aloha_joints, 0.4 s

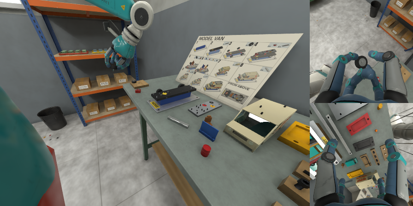R joints 77 76 -53 126 106 -98 -21, 354 -276 253, 0 0 -100, 0 100 0, 126, tips 0 -73 123, 72 0 123, 0 72 123, -72 0 123. L joints 83 78 -95 108 -99 107 119, 370 493 152, -29 60 -75, 36 79 49, 0, tips 0 30 123, 19 0 125, 0 17 79, -20 0 122. Torso joints 486. Base. Head 42 32. Camera 144 59 251, 63 56 -53, 66 -75 0
[1.444, 1.361, -1.656, 1.879, -1.721, 1.866, 2.075, 0.00, 0.000, 0.030, 0.123, 0.019, 0.000, 0.125, 0.000, 0.017, 0.079, -0.020, 0.000, 0.122, 1.340, 1.332, -0.927, 2.198, 1.845, -1.718, -0.374, 1.00, 0.000, -0.073, 0.123, 0.072, 0.000, 0.123, 0.000, 0.072, 0.123, -0.072, 0.000, 0.123, 0.486, 0.000, 0.000, 0.000, 0.725, 0.557]

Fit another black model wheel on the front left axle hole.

[1.510, 1.255, -1.719, 1.934, -1.719, 1.818, 1.670, 0.00, 0.000, 0.030, 0.123, 0.007, 0.000, 0.121, 0.000, 0.018, 0.079, -0.010, 0.000, 0.118, 1.337, 1.334, -0.928, 2.201, 1.843, -1.714, -0.375, 1.00, 0.000, -0.073, 0.123, 0.072, 0.000, 0.123, 0.000, 0.072, 0.123, -0.072, 0.000, 0.123, 0.487, 0.000, 0.000, 0.000, 0.724, 0.557]
